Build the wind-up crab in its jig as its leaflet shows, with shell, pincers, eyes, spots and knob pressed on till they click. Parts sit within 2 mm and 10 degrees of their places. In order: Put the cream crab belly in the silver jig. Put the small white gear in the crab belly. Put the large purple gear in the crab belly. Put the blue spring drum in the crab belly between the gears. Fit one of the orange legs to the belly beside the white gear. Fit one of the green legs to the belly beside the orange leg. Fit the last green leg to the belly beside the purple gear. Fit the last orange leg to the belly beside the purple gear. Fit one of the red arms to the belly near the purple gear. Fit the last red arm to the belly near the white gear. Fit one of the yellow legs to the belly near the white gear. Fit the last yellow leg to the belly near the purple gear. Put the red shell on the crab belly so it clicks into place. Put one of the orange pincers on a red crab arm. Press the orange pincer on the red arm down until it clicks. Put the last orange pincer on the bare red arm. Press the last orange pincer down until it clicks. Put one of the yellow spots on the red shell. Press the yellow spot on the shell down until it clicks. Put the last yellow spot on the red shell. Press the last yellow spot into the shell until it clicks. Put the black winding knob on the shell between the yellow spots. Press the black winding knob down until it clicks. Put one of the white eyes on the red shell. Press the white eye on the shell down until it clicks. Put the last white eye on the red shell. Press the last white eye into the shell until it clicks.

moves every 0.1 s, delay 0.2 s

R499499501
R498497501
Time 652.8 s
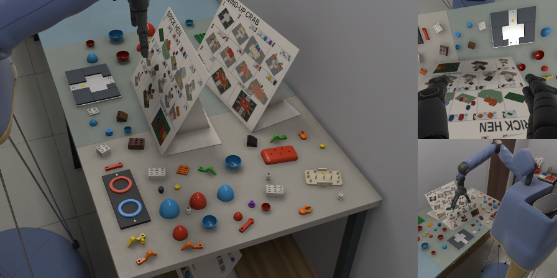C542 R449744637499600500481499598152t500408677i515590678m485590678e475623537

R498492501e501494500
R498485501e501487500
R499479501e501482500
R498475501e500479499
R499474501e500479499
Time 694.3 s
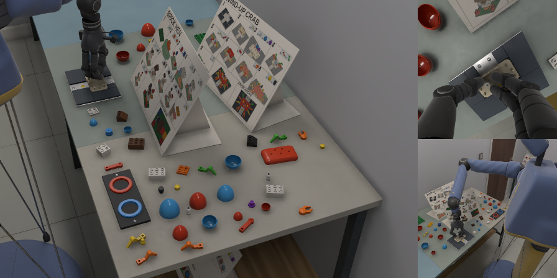C542 R405796663499600500472500404012t500482677i515517678m485516678e487663610

R499493500
R499495500
Ri500501500
R499499500
hold
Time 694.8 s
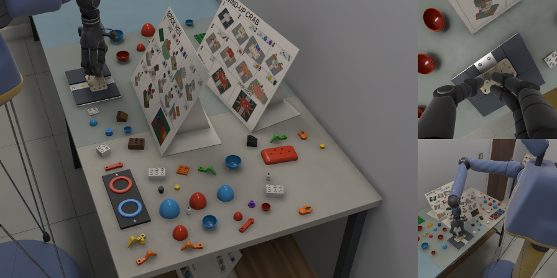C542 R405793663499600500472500404012t500482677i515517678m485516678e487661610

hold
R499498500
R499496500
R499492500
R499487499
R501481498
R503478496
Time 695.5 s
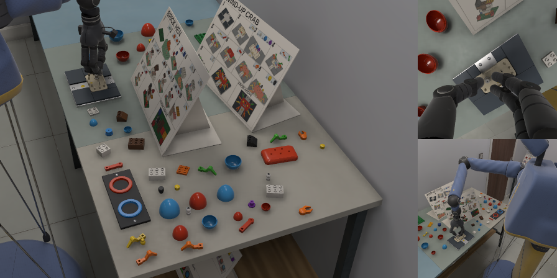C542 R406790663499600500472500404013t500482677i515517678m485516678e488659609

R507478494
R510481492e509483489
R511488491e509487489
R511496491500500499500e510496488
R510500494
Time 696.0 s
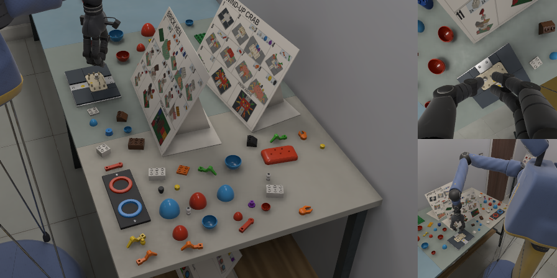C542 R410780660499600500472500404013t500482677i515517678m485516678e491652606

R506503496
R503502497
R501501498
hold
hold
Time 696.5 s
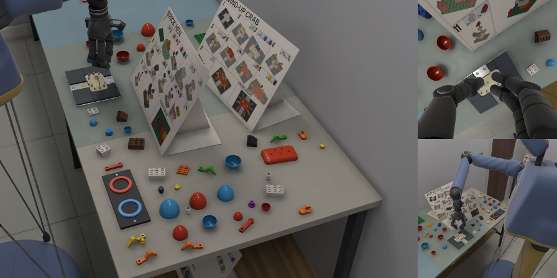C542 R414781657500600500472500404013t500482677i515517678m485516678e495651601

hold
B497499500
B488497500
B476493500
B464490500
R497497497 B454488500
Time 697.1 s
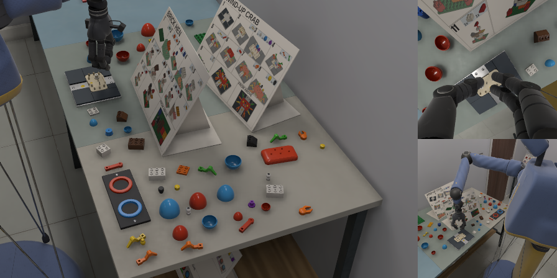C542 R413782654500600500472500404013t500482677i515517678m485516678e492651596

B448486500
B443484499
B441483499
B444484500
B448486500
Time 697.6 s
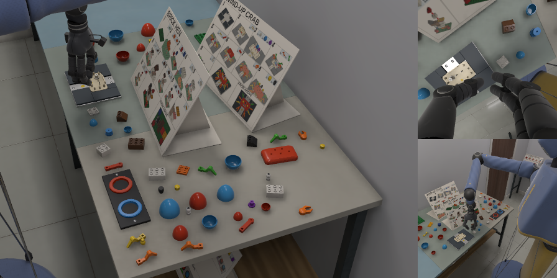C542 R400781630500600500472500404013t500482677i515517678m485516678e481651575

B456488499
B466491499
B478494500
hold
hold
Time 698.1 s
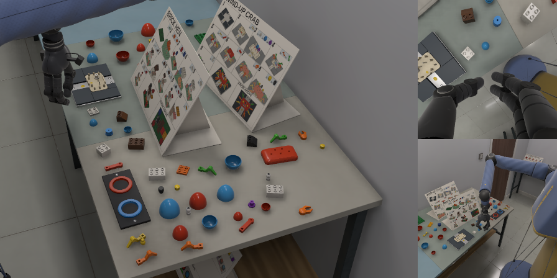C542 R388781606500600501472501404013t500482677i515517678m485516678e469651551

hold
hold
hold
hold
hold
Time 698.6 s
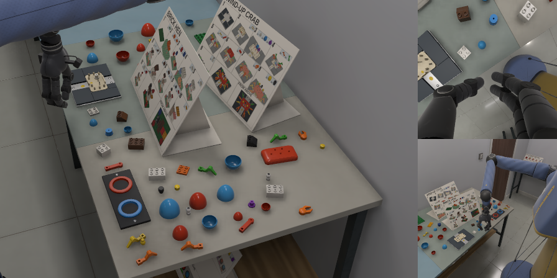C542 R388782605500600500472500404013t500482677i515517678m485516678e468651549

hold
R499498500t500497500i500502500m500503500
R499496500
R500493499
R503492497
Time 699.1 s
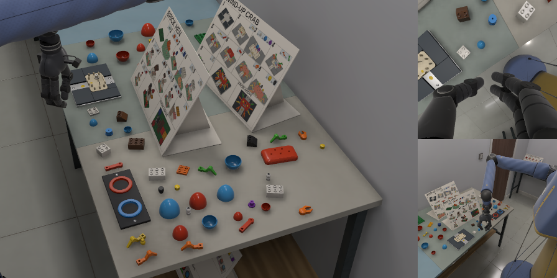C542 R387781605500600500472500404014t500481677i515518678m485517678e468651549

R509492493500502500500
R516494489500504500500
R526496483500507500500
R534498478500512500500
R541499474500519500500
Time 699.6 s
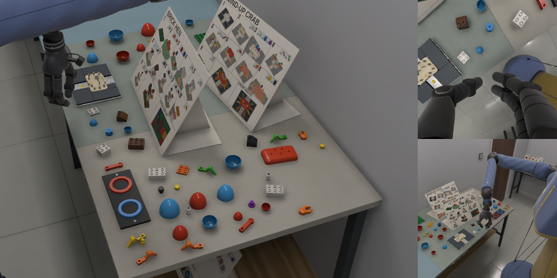C542 R392778602500600500469500405018t500479677i515519678m485519678e471649543

R546500470500525500500e525498446
R549500469500530500500
R550500469500533500500
R549501468500535500500
R549500468499535499500
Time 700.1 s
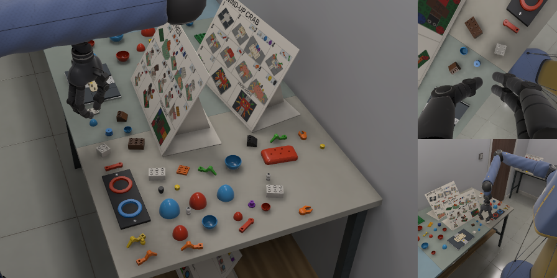C542 R419778585499600501429500430018t500479677i515519678m485519678e487649509

R549500468499535499500
R548500469500535500500e509499444
R549500469500535500500
R549499469500535499500
R549499469500534499500e501502448
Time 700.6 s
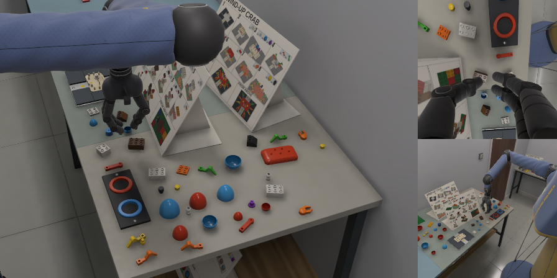C542 R445779569499600501401499484018t500479677i515519678m485519678e492650482

R549498469500534500500e499500451
R549498470500534500500
R550498469499535499500
R549500470499535499500e496502465
R549501471500535499500e495502468
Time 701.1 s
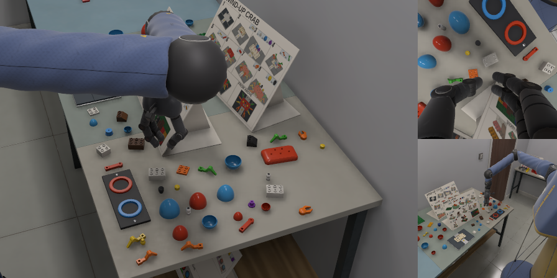C542 R476779550499600501417499555018t500479677i515519678m485519678e491651449

R550502470500535499500e494505469
R550504470500534500500e494504474
R549508470500532499500e496506481
R546510472500529499500
R543514473500524499500
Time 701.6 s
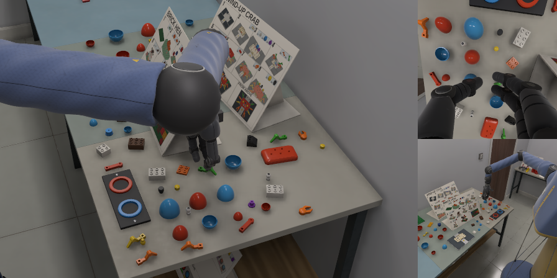C542 R505781533499600501469499595018t500479677i515519678m485519678e488652434

R538515477500519499500
R530516482500512499500
R522516487500506499500
R512513491500503499500e501504504
R507508495
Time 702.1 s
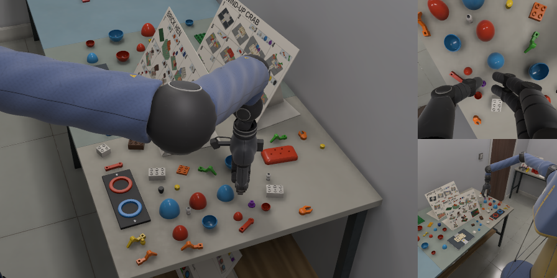C542 R525789520499600501505500600018t500479677i515519678m485519678e487656430

R502504498
R500502500
hold
hold
R498498500
